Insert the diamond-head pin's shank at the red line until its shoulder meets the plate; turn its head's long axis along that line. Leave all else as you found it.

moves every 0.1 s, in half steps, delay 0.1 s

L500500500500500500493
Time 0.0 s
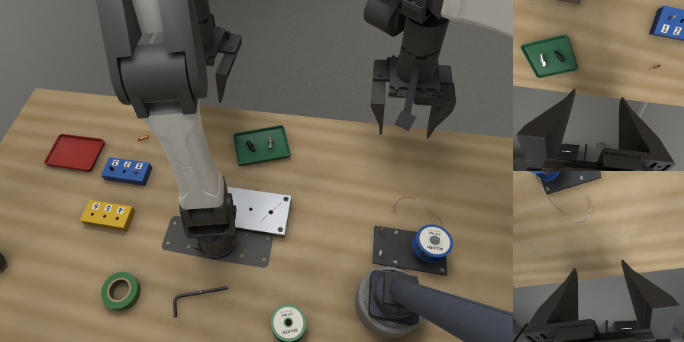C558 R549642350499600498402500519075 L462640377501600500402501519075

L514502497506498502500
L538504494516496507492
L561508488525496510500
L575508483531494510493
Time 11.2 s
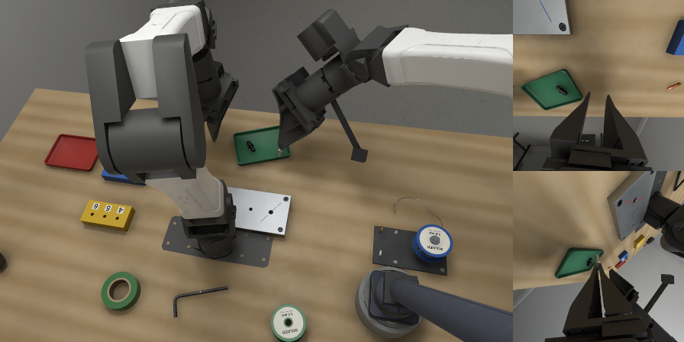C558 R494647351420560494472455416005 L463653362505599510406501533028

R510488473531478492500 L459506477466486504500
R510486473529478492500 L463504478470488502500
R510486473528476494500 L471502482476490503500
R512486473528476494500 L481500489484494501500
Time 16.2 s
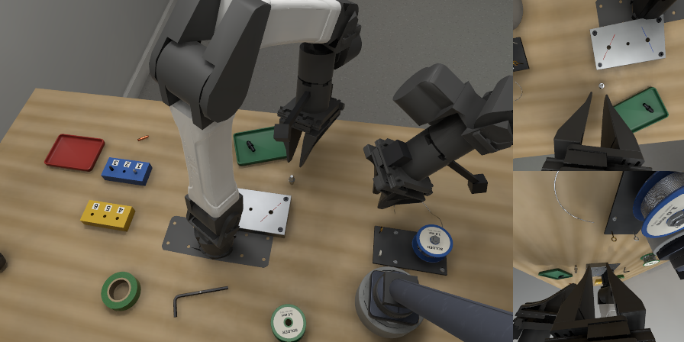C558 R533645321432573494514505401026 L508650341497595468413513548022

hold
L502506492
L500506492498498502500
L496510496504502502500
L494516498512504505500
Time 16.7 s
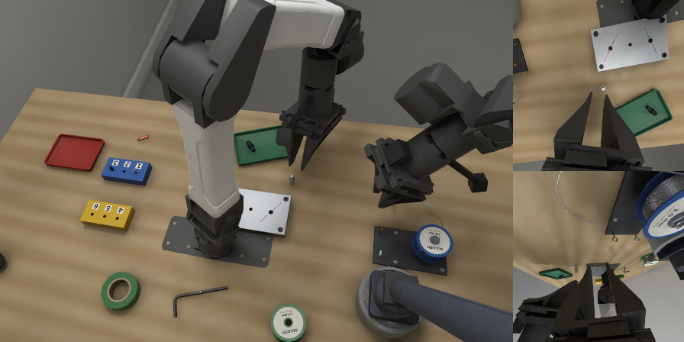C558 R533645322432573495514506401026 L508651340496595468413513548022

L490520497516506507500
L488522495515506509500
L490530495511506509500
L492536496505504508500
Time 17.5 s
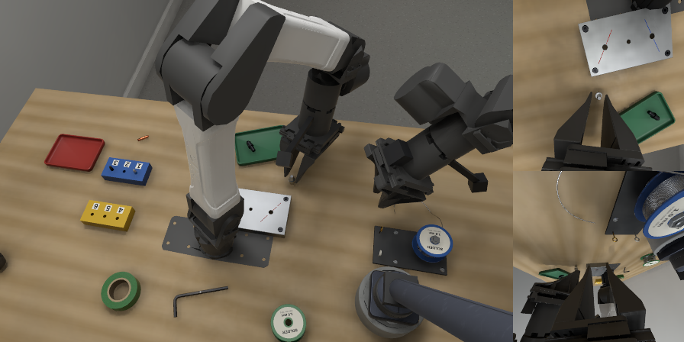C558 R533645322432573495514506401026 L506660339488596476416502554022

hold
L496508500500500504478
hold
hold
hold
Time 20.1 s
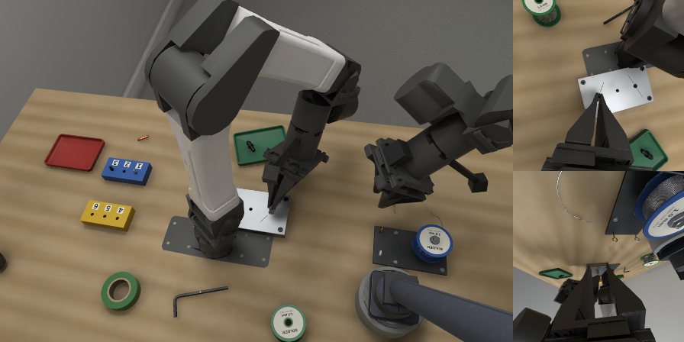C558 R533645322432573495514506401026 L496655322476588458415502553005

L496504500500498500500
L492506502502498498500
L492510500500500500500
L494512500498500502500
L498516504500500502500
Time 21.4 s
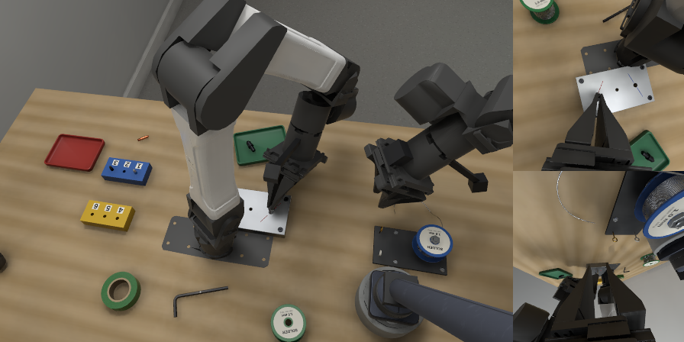C558 R533645322432573495514506401026 L495657323475587457415501552005

hold
L515518519521502485509
L506514506527504482500
L504514504531504480500
L504514506527502484500
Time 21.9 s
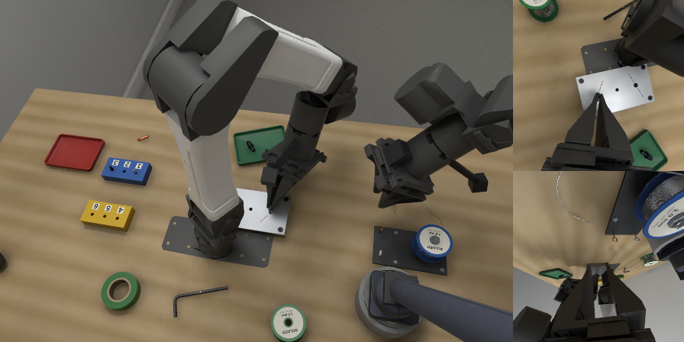C558 R533645322432573495514506401026 L495657323478590462415501553006

L504516506521500487509
L504516506517500491500
L504518506514502493500
L503518508514500493500
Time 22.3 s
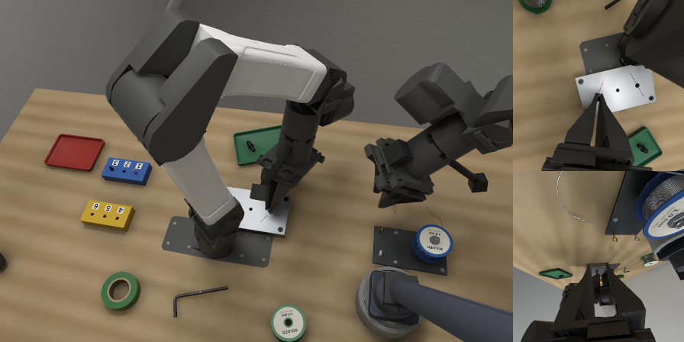C558 R533645322432573495514506401026 L495657322485595472415502553006

L503518508512500493500
L502518506512500493500
L502516506512500495500
L502512506512500495500
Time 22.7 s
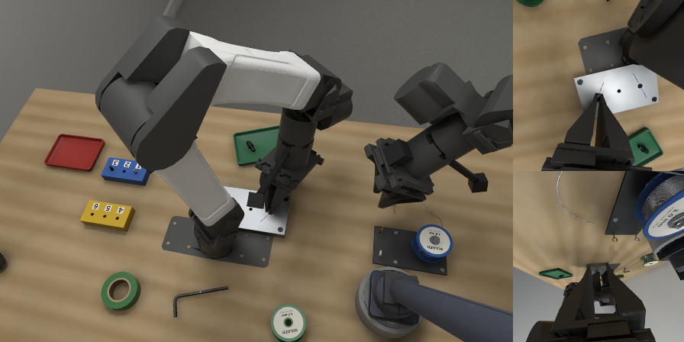C558 R533645322432573495514506401026 L495659322488597477415502553006

hold
hold
L504512506504488496490
L507514508504478494500
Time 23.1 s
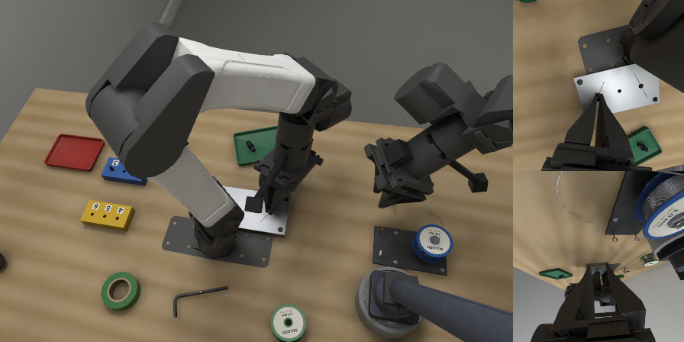C558 R533645322432573495514506401026 L495659322490597480416503553006

L506514506504472496500
L506514506504472496500
L506514506504474496500
L506514506504480498500
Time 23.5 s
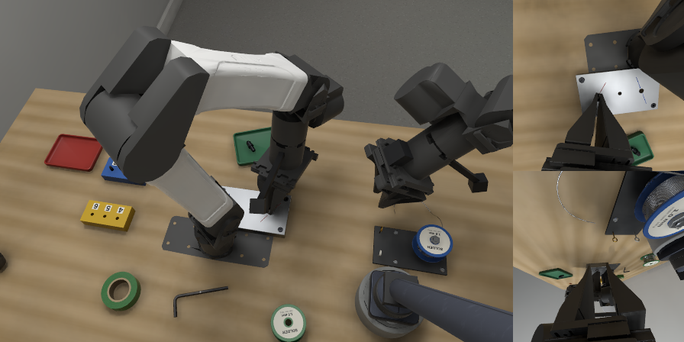C558 R533645322432573495514506401026 L495659322494598479409504541005

L504514506504486498500
hold
hold
L502508502502498498521
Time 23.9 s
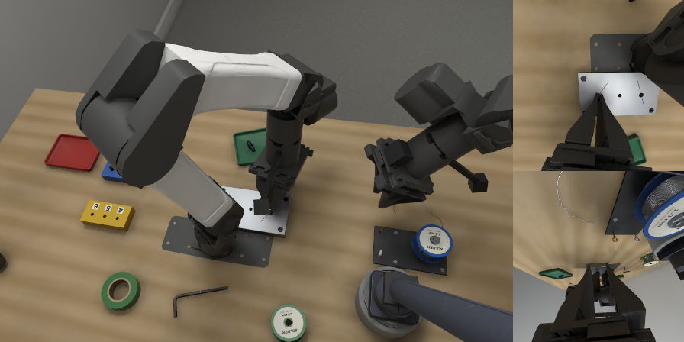C558 R533645322432573495514506401026 L495659322496597478406504533005

L500504500500498500500
hold
L502500502
L504480504502498498500
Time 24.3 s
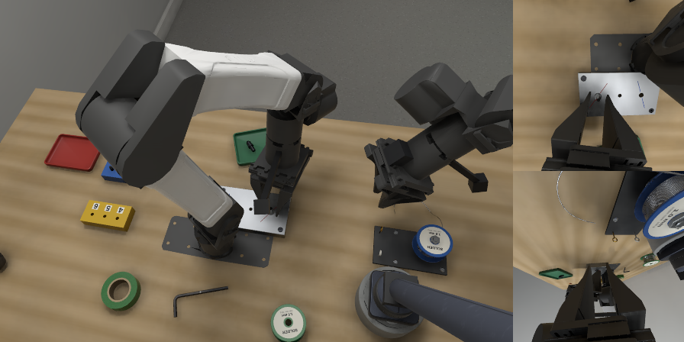C558 R533645322432573495514506401026 L495659322496597478406503533026

L506456506504498498500
L505436510
L503428510504500496500
L500428508
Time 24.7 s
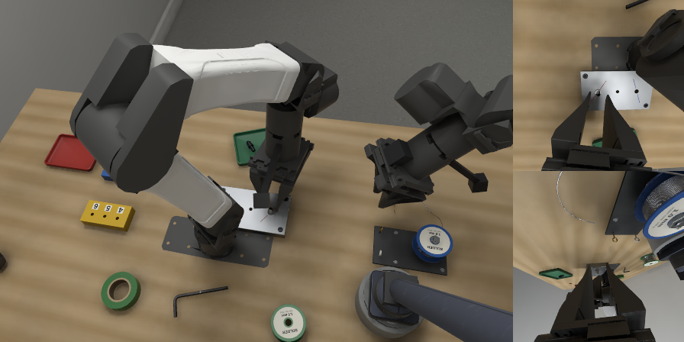C558 R533645322432573495514506401026 L496653323496598478406503533026

L498430508
L496442508
L496456506
L496474504
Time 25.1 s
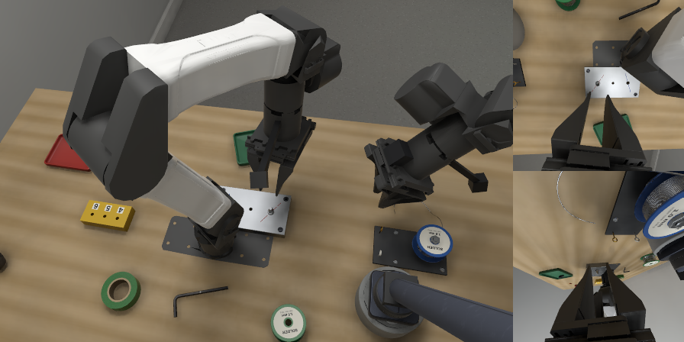C558 R533645322432573495514506401026 L496640324497598479406504533026

L498486502
hold
hold
hold
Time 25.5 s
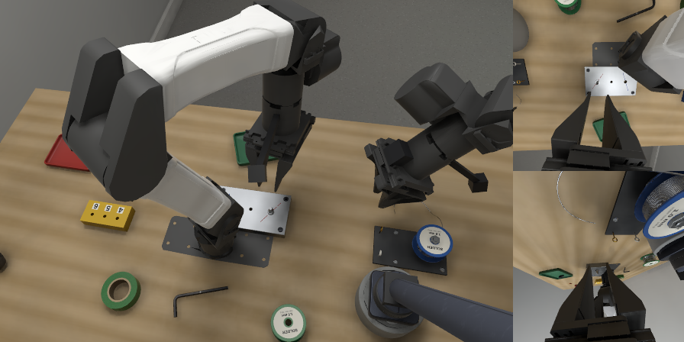C558 R533645322432573495514506401026 L495638324497598478406504533026

hold
hold
hold
hold
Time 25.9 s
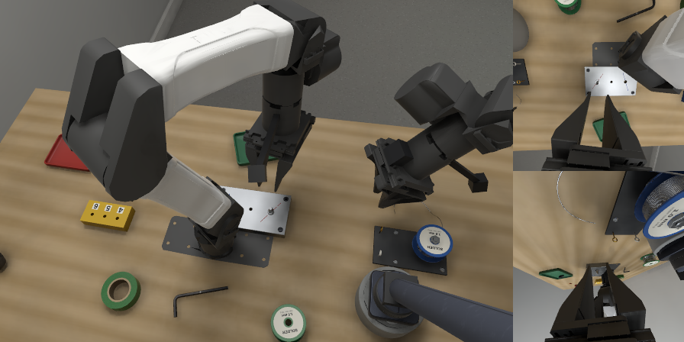C558 R533645322432573495514506401026 L495638324497598478406504533026

hold
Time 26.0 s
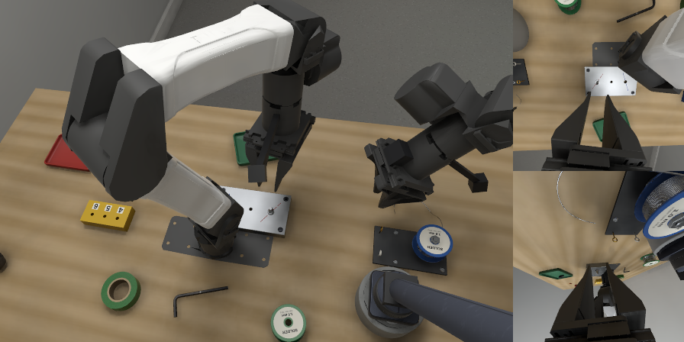C558 R533645322432573495514506401026 L495638324497598478406504533026

hold
hold
hold
hold
hold
hold
hold
hold
hold
hold
hold
hold
hold
hold
hold
R498494498
done
